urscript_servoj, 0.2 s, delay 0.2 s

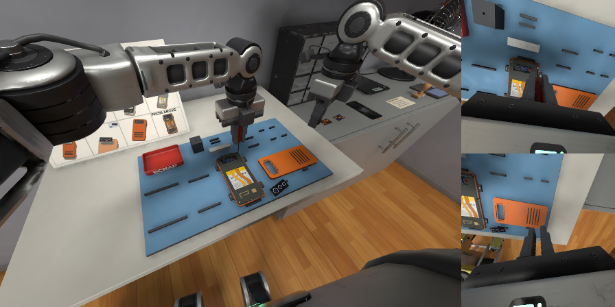R joints 81 67 -67 108 91 -105 9, 407 -328 140, 0 0 -100, 50 -86 0, 11. L joints 96 -15 -99 55 101 -85 -101, 453 -133 84, 0 0 -100, 17 -99 0, 12. Torso joints 384. Base. Head -15 47. Camera 117 -20 406, 65 -17 -74, -26 -97 0
servoj([1.4166, 1.1777, -1.1754, 1.8789, 1.5916, -1.8312, 0.1635]) # right
rq_move(230) # right
servoj([1.6768, -0.2532, -1.7229, 0.9682, 1.7582, -1.4806, -1.7654]) # left
rq_move(227) # left
set_torso([0.384])
set_base([0.000, 0.000, 0.0000])
set_head([-0.2596, 0.8283])

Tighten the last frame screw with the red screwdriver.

servoj([1.4177, 1.1776, -1.1748, 1.8792, 1.5923, -1.8323, 0.1639]) # right
servoj([1.7191, -0.2589, -1.7892, 0.9726, 1.8332, -1.4402, -0.8519]) # left
rq_move(255) # left
set_base([0.000, 0.000, -0.0002])
set_head([-0.2617, 0.8278])
